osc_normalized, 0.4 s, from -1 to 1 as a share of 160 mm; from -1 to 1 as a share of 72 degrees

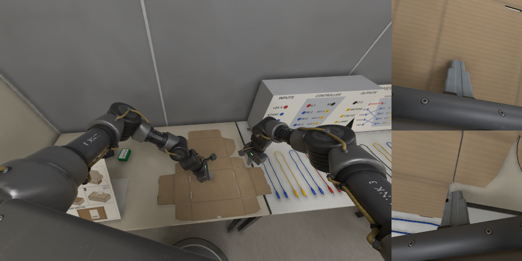R 607 -172 808, 0 0 -100, 72 69 0, 0. L 486 24 798, 17 -48 -86, -95 -32 -1, 0. Base. Camera 125 18 1543, 65 16 -74, 23 -97 0

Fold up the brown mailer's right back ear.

[0.009, -0.004, -0.005, 0.000, 0.000, 0.000, 1.00, 0.000, 0.000, 0.000, 0.000, 0.000, 0.000, 1.00, 0.000, 0.000, 0.000]
